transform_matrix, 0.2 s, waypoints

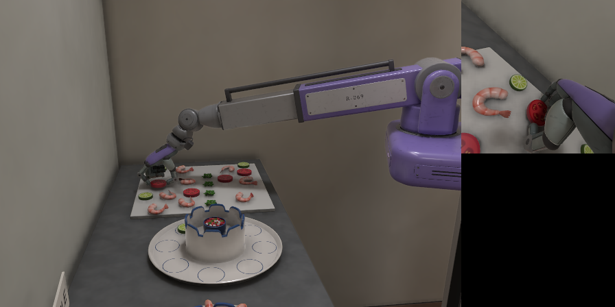R 816 100 20, 0 0 -100, 91 42 0, 26, tips 16 17 107, 16 80 106, 7 35 85, -8 31 76, -18 32 68. Base. Camera 244 1231 532, 27 -91 -31, -96 -28 -1
matrix: -0.419 0.908 0.001 0.816 0.908 0.419 0.003 0.100 0.002 0.002 -1.000 0.020; gripper: 0.026; thumb: 0.016 0.017 0.107; index: 0.016 0.080 0.106; middle: 0.007 0.035 0.085; ring: -0.008 0.031 0.076; little: -0.018 0.032 0.068
base: 0.000 0.000 0.000

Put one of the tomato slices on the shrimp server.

matrix: -0.532 0.847 0.000 0.802 0.847 0.532 0.002 0.148 0.002 0.001 -1.000 0.040; thumb: 0.016 0.018 0.106; index: 0.016 0.079 0.106; middle: 0.007 0.035 0.084; ring: -0.008 0.031 0.075; little: -0.017 0.032 0.070
